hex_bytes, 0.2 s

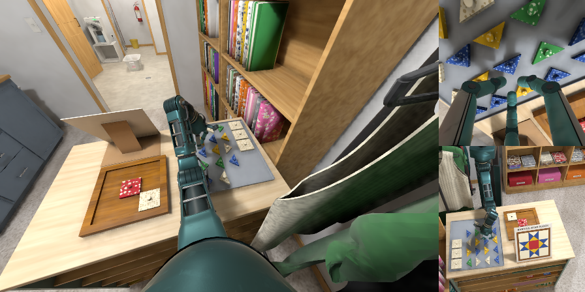R -103 505 503, 0 100 0, -72 -1 -69, 23, tips 0 -20 152, 17 10 153, -17 10 153. Base. Camera 1421, 0 72 69, 100 0 0

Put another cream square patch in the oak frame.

90758980181F7FEA12D77800800800800800800800800800800800800
